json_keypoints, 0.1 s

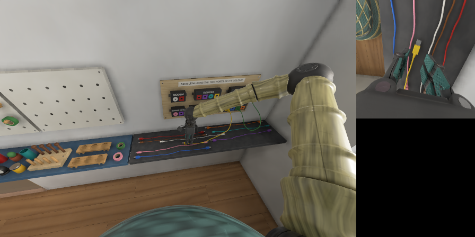R 672 -159 769, 1 1 -100, 99 -13 1, 39. Base. Camera 134 -12 1433, 76 -10 -65, -13 -99 0
{"arm": {"points": [671.4, -160.2, 889.1, 643.4, -155.4, 768.9, 701.5, -163.0, 769.3]}, "base": [0.0, 0.0, 0.000]}

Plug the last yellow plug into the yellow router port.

{"arm": {"points": [670.5, -160.9, 884.9, 642.5, -156.0, 764.7, 700.6, -163.8, 765.2]}}
